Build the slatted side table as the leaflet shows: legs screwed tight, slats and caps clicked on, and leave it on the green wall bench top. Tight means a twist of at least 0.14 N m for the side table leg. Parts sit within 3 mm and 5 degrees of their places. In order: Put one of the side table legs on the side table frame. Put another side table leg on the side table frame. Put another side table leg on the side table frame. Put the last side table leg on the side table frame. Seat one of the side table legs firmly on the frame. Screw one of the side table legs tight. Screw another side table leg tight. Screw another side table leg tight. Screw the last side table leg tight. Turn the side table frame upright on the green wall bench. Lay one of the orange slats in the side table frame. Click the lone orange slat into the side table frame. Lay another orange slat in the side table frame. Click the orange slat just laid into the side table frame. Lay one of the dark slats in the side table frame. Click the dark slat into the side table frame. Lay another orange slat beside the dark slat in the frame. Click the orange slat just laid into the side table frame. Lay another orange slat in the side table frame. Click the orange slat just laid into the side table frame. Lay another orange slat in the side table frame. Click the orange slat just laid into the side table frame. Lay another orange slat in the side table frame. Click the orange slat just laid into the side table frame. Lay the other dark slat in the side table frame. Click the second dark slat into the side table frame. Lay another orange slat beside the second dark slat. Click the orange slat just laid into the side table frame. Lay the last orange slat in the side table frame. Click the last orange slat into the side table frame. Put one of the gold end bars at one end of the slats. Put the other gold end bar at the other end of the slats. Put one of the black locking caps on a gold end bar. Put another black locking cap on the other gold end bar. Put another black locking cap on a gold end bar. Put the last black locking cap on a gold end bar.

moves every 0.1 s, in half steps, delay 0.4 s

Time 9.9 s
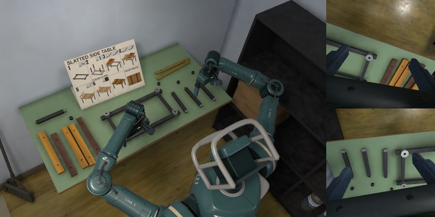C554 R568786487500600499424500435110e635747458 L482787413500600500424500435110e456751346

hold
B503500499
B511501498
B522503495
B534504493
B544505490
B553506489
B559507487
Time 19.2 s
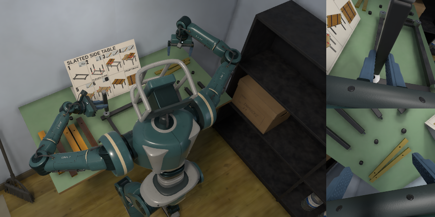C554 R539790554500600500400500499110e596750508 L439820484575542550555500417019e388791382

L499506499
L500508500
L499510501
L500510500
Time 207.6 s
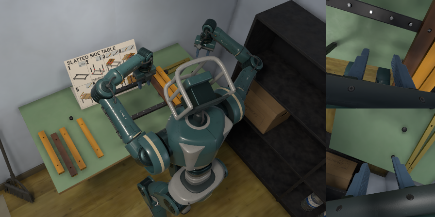C554 R567790552500600500405500532042e630767515 L486796498500600500583500556042e450733435

hold
hold
hold
hold
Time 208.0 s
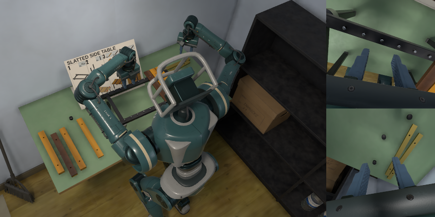C554 R548790556501600500404500527042e609767524 L470796498501600499580499560042e435733433

hold
L486498489
L468494475
L441486454
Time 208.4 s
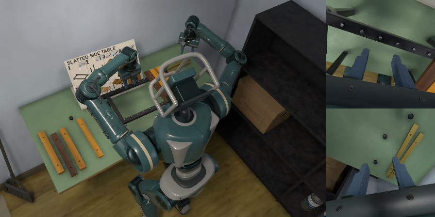C554 R550790555500600500404500527042e610767524 L471796498501600500580500560042e436733433

L423480439
L407480429500502500500
L400486428
L396496430499504501500
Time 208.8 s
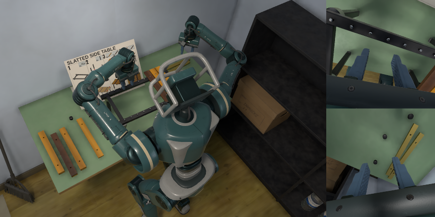C554 R550790555500600500404500527042e610767524 L467795495501600500580500560042e433732430

L394510434e459516413
L394530442500504500500e465524421
L396546449
L406568459500502500500
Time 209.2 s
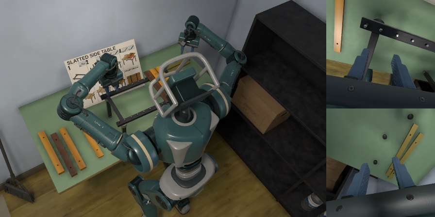C554 R550790555500600500404500527042e610767524 L447791480501600500581499559042e421732413

L417584467499502501500
L433602477499504501500
L446610487
L460616492501502501500
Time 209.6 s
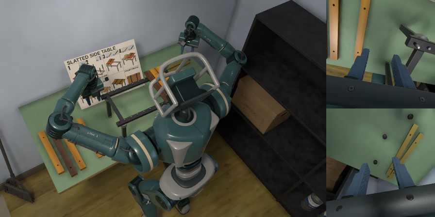C554 R550790555500600500404500527042e610766524 L426798468501600500582499557042e413738396

L474612495501502501500e493544510
L487598499e497532517
L494578500e499526516
L497550500e499522510
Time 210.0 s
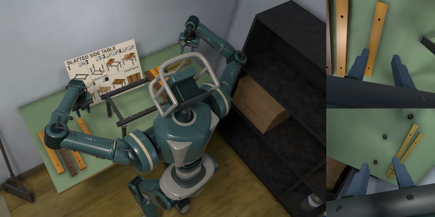C554 R550790555500600500404500527042e610766524 L412820464500600500583500556042e409748391

L500532500
L501514501
hold
L500500500
